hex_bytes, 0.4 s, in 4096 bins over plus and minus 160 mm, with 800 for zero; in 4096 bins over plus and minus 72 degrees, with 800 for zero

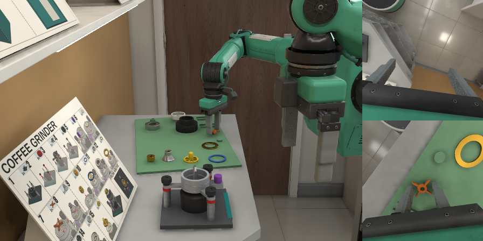R 102 549 1427, 0 100 0, -62 0 -78, 40. L 171 256 557, 0 100 0, 13 0 -99, 110. Camera 1457, -1 34 94, 100 3 0

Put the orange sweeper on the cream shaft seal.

802800806800800800D3B800800800800800800000
